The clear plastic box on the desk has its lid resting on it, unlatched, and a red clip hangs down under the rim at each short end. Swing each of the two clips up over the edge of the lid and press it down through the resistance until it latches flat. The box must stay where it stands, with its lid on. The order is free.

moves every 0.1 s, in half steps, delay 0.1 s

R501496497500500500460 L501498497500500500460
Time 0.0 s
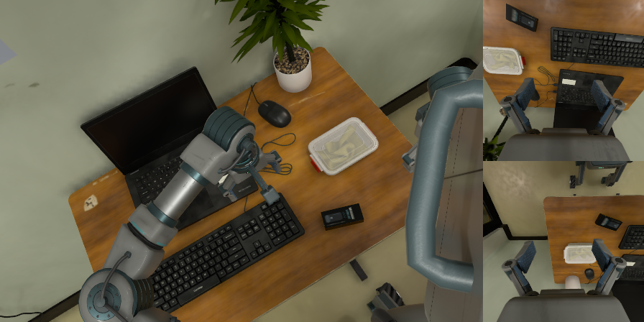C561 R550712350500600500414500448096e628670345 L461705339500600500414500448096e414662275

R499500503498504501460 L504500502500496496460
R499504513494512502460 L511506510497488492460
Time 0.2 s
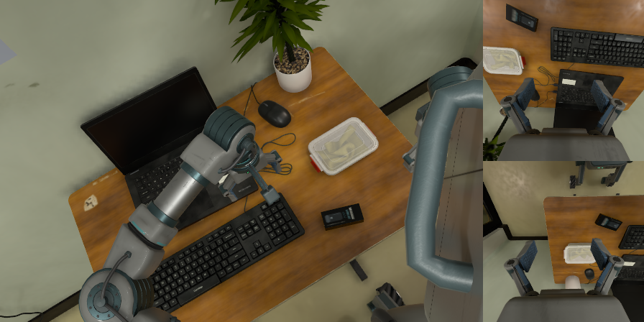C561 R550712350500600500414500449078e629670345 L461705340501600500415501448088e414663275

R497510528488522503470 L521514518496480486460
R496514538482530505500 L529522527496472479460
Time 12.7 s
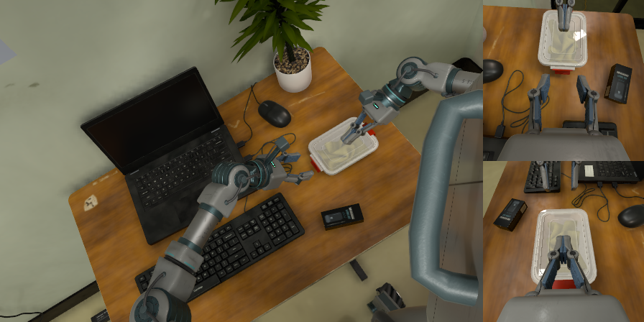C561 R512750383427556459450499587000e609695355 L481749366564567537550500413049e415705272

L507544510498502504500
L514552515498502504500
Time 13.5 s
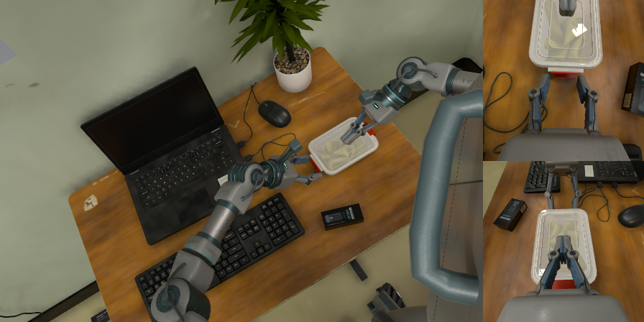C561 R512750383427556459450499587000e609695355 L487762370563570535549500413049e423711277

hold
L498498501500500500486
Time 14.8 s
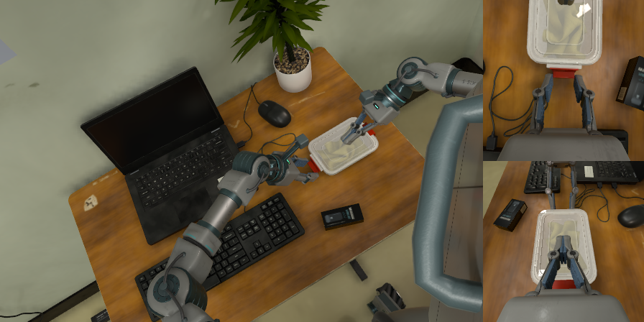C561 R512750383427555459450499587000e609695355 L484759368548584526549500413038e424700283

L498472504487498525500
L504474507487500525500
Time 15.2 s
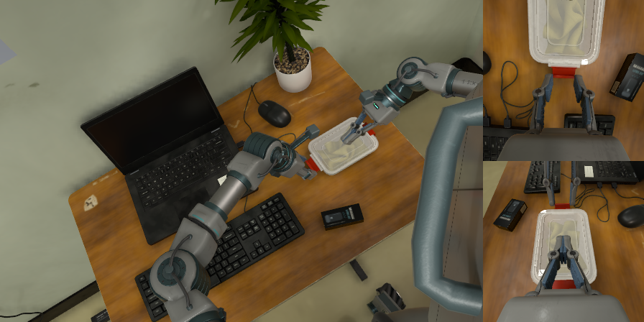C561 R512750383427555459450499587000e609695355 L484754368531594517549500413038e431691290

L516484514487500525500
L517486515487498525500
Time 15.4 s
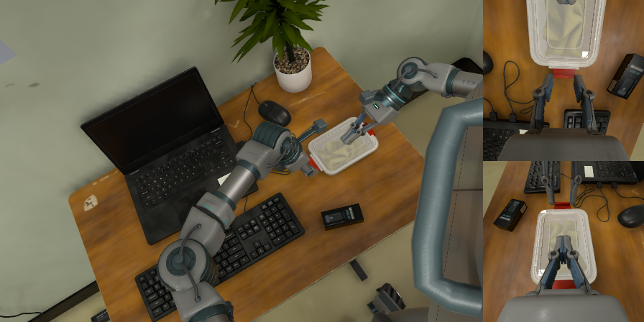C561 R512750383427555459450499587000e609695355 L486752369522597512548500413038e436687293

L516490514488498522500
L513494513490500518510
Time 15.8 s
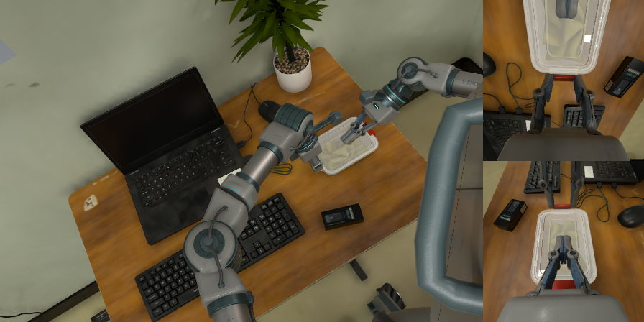C561 R512750383427555459450499587000e609695355 L489751371509600505549500413047e448684299

L498488501495498508500
L497484499495500508500
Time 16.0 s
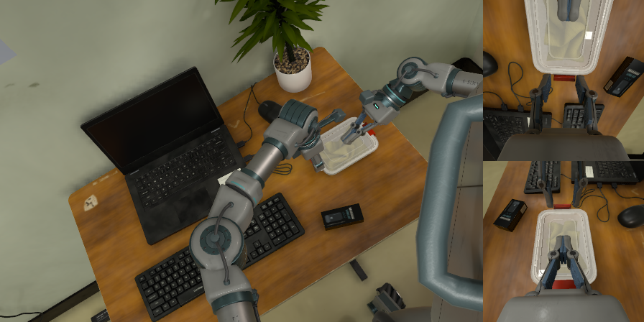C561 R512750383427555459450499587000e609695355 L489749371506600503549500413045e450683299

L497488499496500505500
hold
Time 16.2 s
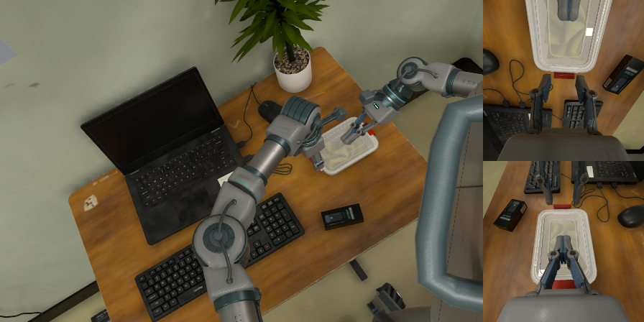C561 R512750383427555459450499587000e609695355 L489748371503600502549500413045e451682300

hold
L498500501500500500460
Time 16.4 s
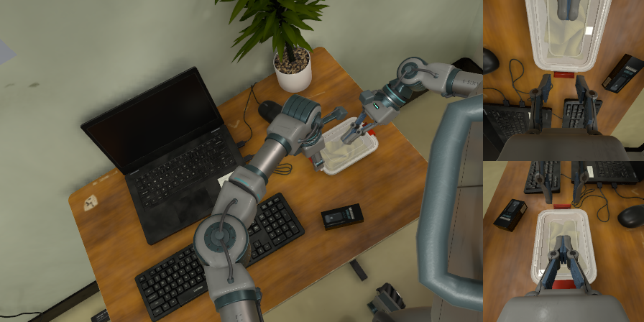C561 R512750383427555459450499587000e609695355 L489748371503600502549500413045e451682300

L498500501500500500460
L498500501500500500460
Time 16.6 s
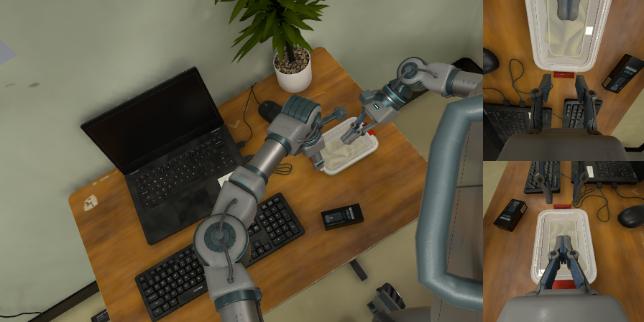C561 R512750383427555459450499587000e609695355 L489748371503600502549500413032e451682300

L498498501500500500468
hold
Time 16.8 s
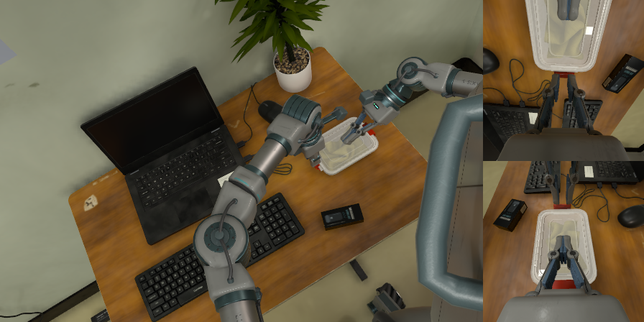C561 R512750383427555459450499587000e609695355 L489748371503600502549500413000e451682300

L498500501
L499502503
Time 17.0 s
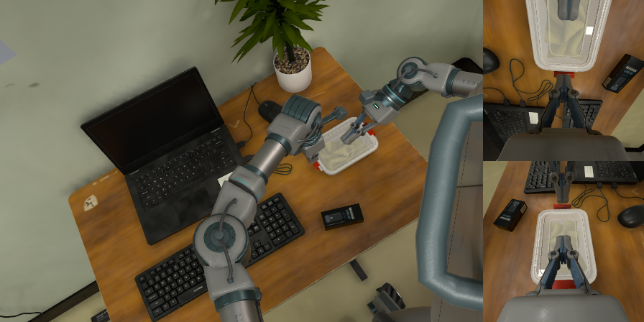C561 R512750383427555459450499587000e609695355 L489748371503600502549500413000e451682300

L506508506498500504500
L513516509497500507500
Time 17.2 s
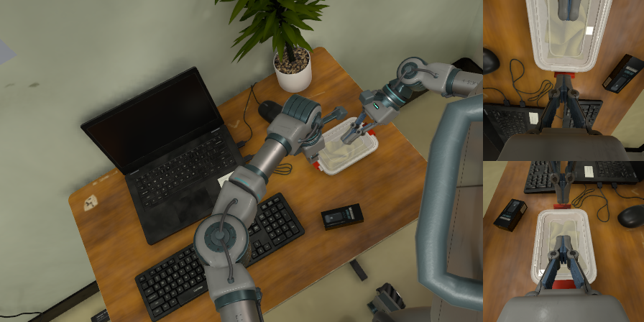C561 R511750383427555459450499587000e609695355 L490748372502600501549500413000e452682300

L516520511
L516520511498500501500
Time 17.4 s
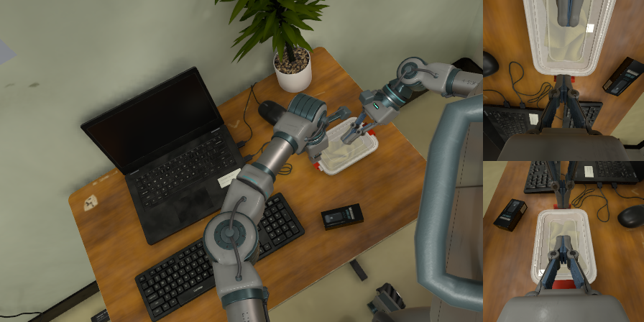C561 R512750383427555459450499587000e609695355 L492750373500600501549501413000e457683301

L511522510
L510524508
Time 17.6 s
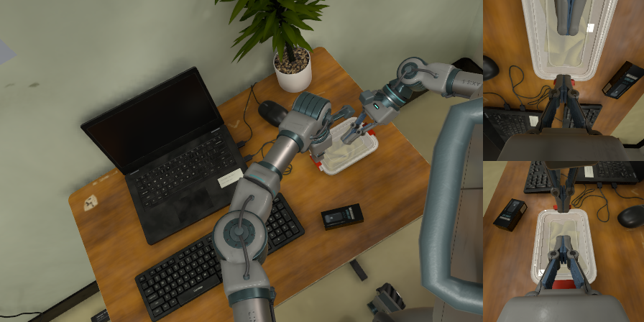C561 R511750383427555460450498587000e609695356 L493751373500600500550500413000e460684302

L510524508
L510524508
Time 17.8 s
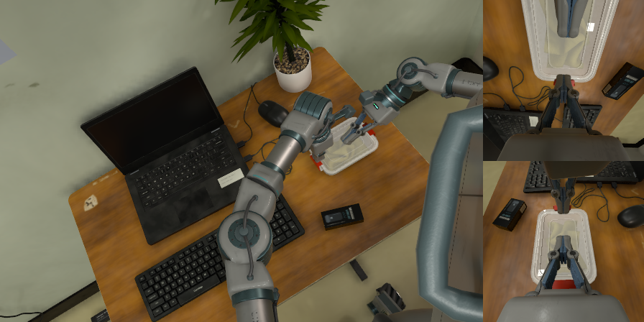C561 R511750383427556460451498587000e608695356 L493751373499600500550500413000e461684302

hold
L509524506
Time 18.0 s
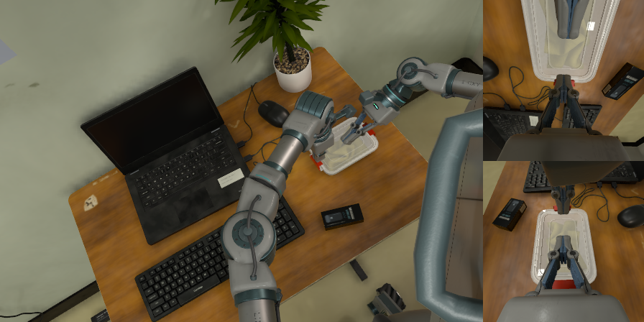C561 R511750383427556460451498587000e608695355 L493751373498600499550500413000e462684302

hold
hold
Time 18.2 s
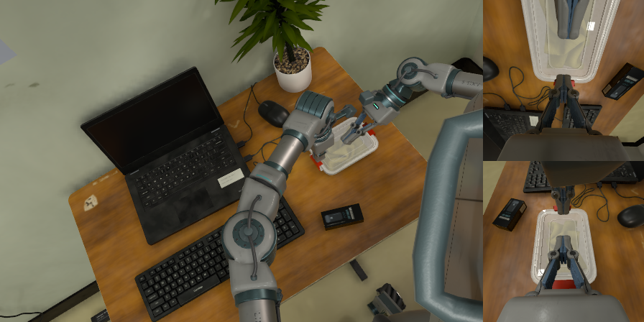C561 R511750383427556460451498587000e608695356 L493751374498600500550500413000e463685302

R500522496 L498508501501502494500
R501512494 L490492495505502492540
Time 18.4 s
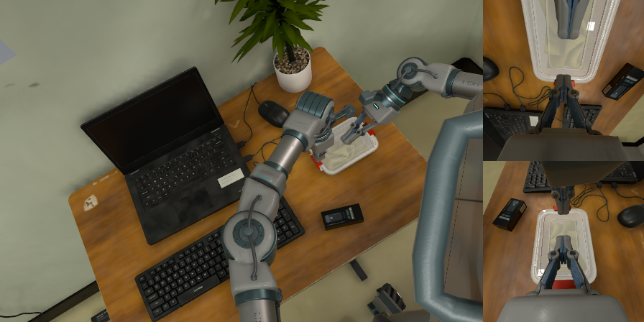C561 R512750383427556460451498587000e609695355 L493751374500600500549500413000e461684302

R501500494 L481472489505500490540
R501486494 L476452485507500486540
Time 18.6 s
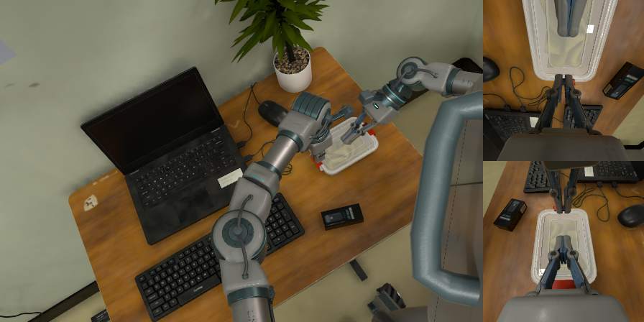C561 R512750383428556459451500587000e609695355 L491749373503600502549500413022e454683301

R505466497 L473438480511500481540
R508446497501500497540 L470434476512500478540
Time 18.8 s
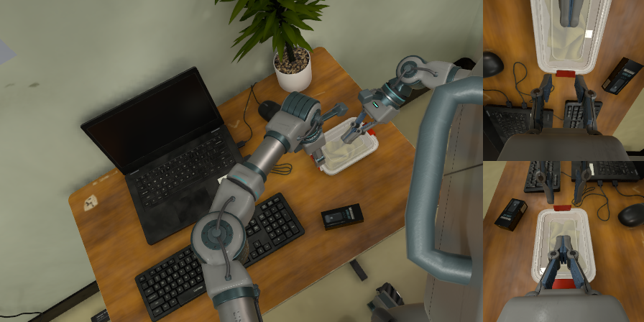C561 R512748383429557459450500587000e610693355 L489743372509599506549501413044e445679298

R520438506502500496540 L470440476510500479540
R534436516503500493540 L470450479510500479540
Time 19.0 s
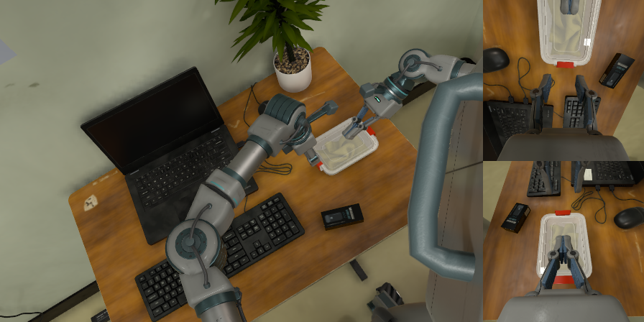C561 R514741384429558460451500587011e612690355 L485736370517598510549501413044e436677294

R543442522505500492540 L475462483509500480540
R542452521505500492540 L480472484508500483540
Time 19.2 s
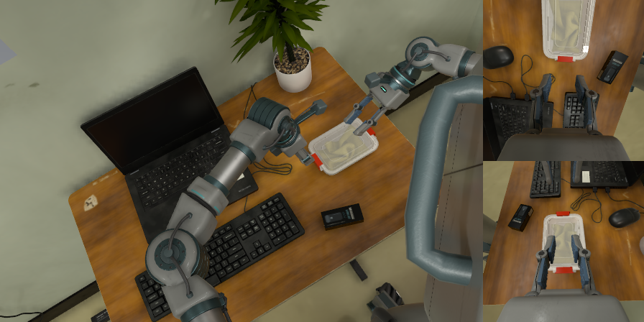C561 R518735387431561461451500587049e615687354 L482732368524596514549500413052e430677290

R537464517503500493540 L485480488506500487540
R529474512501498494530 L490486492503500491528
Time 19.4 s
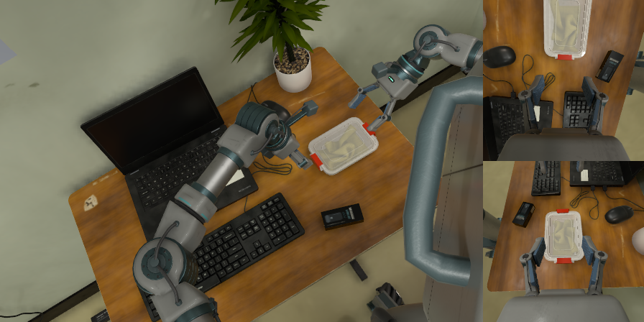C561 R523731389432563462451500587085e617685353 L481730367529594517550500413087e426677287

R517484508 L494490494
R509490503502500499500 L497494495501502497500
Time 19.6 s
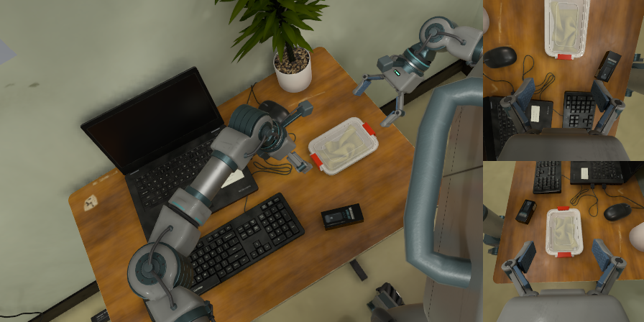C561 R525729390433564462450500587096e617684353 L480729367531594517550500413096e425677286

R504494500
L501498497502500499500
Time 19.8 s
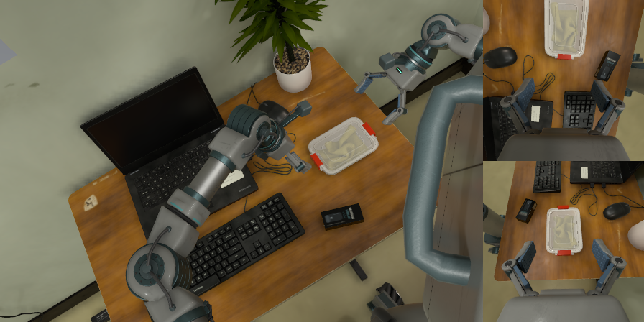C561 R526729390433564462451500587096e618684353 L480729367531593517549500413096e424678286

L499498498
hold
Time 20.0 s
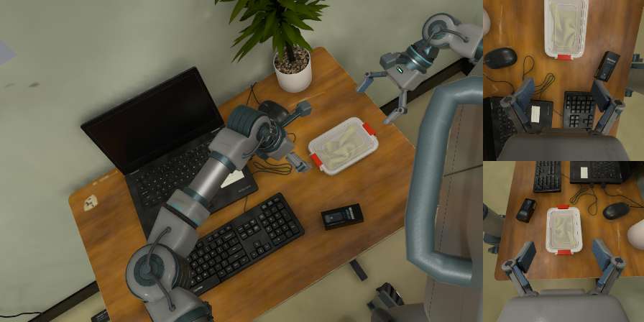C561 R526729390433564462451500587096e618684353 L480728367531593518549500413096e424678286

hold
L500498496
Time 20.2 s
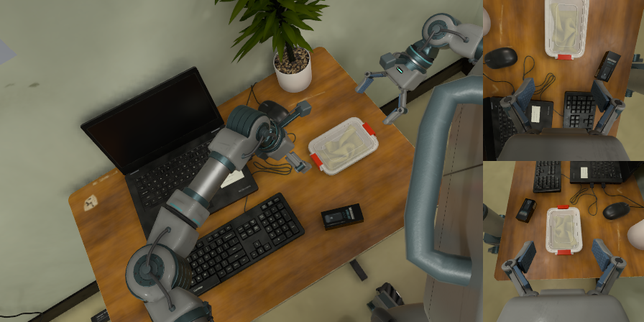C561 R526729390433564462451500587096e618684353 L480729367531593518549500413096e424678286

hold
R498498497
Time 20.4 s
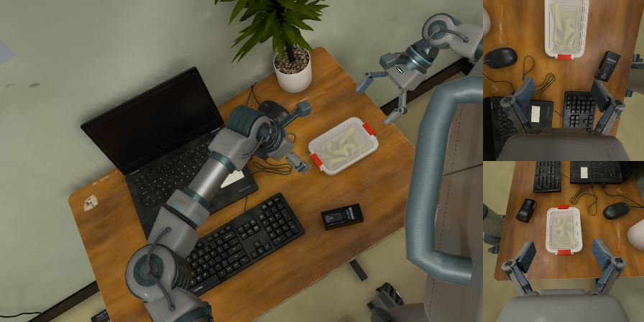C561 R526729390433564462451500587096e618684353 L480729367531593518549500413096e424678286

hold
hold
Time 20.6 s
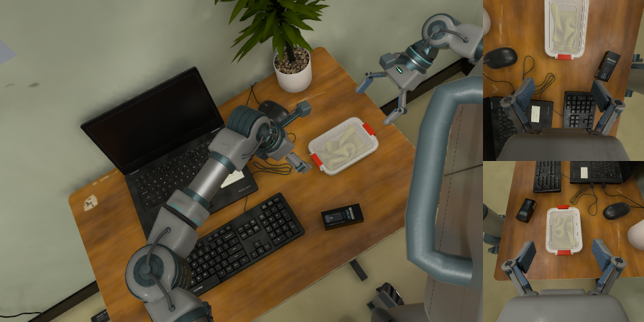C561 R525729390433564462451500587096e618684353 L480729367531593518549500413096e424678286

R501498497
hold
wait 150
done
